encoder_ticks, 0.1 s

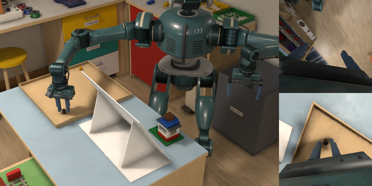R joints 87 66 -88 69 -91 89 3, 494 -508 28, 0 0 -100, 0 -100 0, 29. L joints 108 65 -94 116 -77 98 -129, 393 282 131, 0 0 -100, 0 100 0, 110. Torso joints 271. Base. Camera 1854 100 1079, -82 -15 -55, -18 98 0
3040,2800,1051,2832,1016,3066,2080,29,3281,2786,981,3362,1167,3165,584,110,271,0,0,2048

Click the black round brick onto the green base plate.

3036,2800,1051,2832,1016,3061,2080,30,3281,2786,981,3362,1167,3165,584,110,271,0,0,2048
